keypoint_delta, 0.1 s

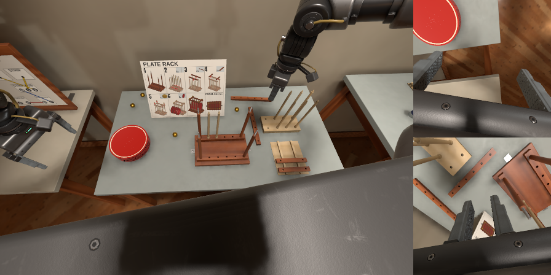R 258 486 457, 0 100 -1, -46 0 -89, 26. L -439 440 210, 0 100 0, -33 0 -94, 110. Base. Head -11 61. Camera 1572, 0 88 48, 100 0 0

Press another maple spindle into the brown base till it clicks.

R554511511500500500500500500 L500500500 B500500500
